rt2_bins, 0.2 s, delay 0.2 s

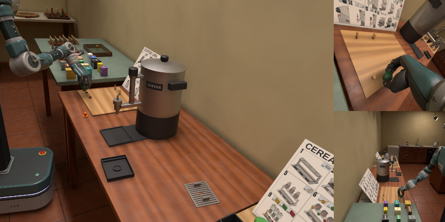R 421 -30 65, 0 1 -100, 77 -64 0, 23, tips 16 27 124, 24 65 125, 6 66 125, -10 40 61, -21 40 56. Base. Camera 448 -1479 656, 29 85 -45, 96 -27 12

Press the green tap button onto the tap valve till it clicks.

0 129 94 143 128 128 128 233 128 128 128 128 128 128 128 128 128 128 128 127 128 129 127 128 128 128
